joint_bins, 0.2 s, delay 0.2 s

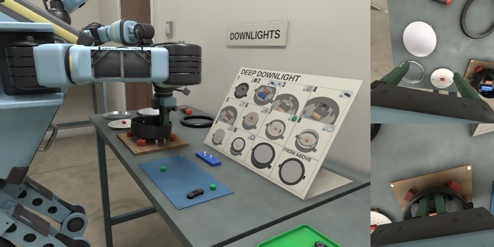R joints 121 23 -98 108 -92 82 -100, 448 -54 45, 0 1 -100, 9 -100 -1, 15. L joints 147 53 -104 112 -73 91 -122, 465 257 188, 0 0 -100, 0 -100 0, 110. Torso joints 361. Base. Camera 142 -955 335, 38 88 -28, 92 -39 1

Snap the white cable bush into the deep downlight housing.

129 129 127 133 121 126 133 0 128 128 128 128 128 128 128 255 128 128 128 128
